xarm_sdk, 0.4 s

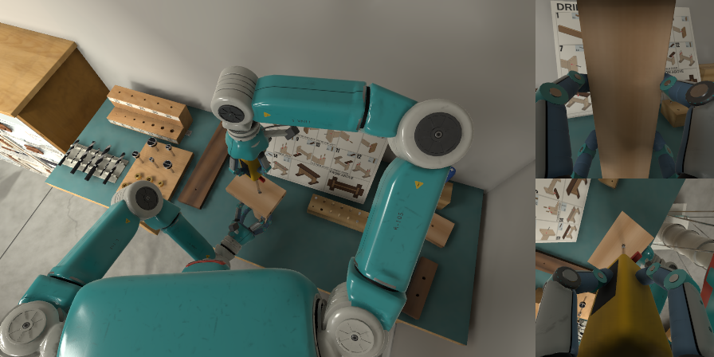R 359 -106 433, -1 -1 -100, -69 72 0, 34, tips 0 -25 121, 24 0 122, 0 23 122, -24 0 121. L 370 -95 121, 79 -62 0, -44 -56 71, 79, tips 0 48 123, 45 0 122, 0 -45 122, -48 0 123. Base. Camera 28 -166 1025, 44 4 -90, -4 -100 -7
right.set_servo_cartesian([358.7, -106.5, 433.0, -180.0, -0.4, -136.3])
right.set_gripper_position(232)
right.move_thumb(0.0, -24.5, 121.3)
right.move_index(23.5, 0.0, 121.6)
right.move_middle(0.0, 23.3, 121.6)
right.move_ring(-24.3, 0.0, 121.3)
left.set_servo_cartesian([369.7, -94.9, 121.2, 89.9, -45.0, 51.9])
left.set_gripper_position(534)
left.move_thumb(0.0, 47.5, 122.6)
left.move_index(45.1, 0.0, 122.4)
left.move_middle(0.0, -45.1, 122.5)
left.move_ring(-47.6, 0.0, 122.6)
base.move(0.0, 0.0, 0.0)

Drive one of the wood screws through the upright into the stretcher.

right.set_servo_cartesian([358.3, -106.8, 422.3, -180.0, -0.6, -136.3])
right.set_gripper_position(132)
right.move_thumb(0.0, 13.5, 92.3)
right.move_index(-24.5, 1.0, 73.6)
right.move_middle(1.0, -24.7, 71.7)
right.move_ring(22.8, 0.5, 73.7)
left.set_servo_cartesian([369.7, -95.1, 120.9, 89.8, -45.0, 51.9])
left.set_gripper_position(432)
left.move_thumb(0.0, 7.4, 109.6)
left.move_index(-13.9, -8.0, 83.4)
left.move_middle(8.0, 14.8, 83.5)
left.move_ring(5.4, -7.0, 96.6)
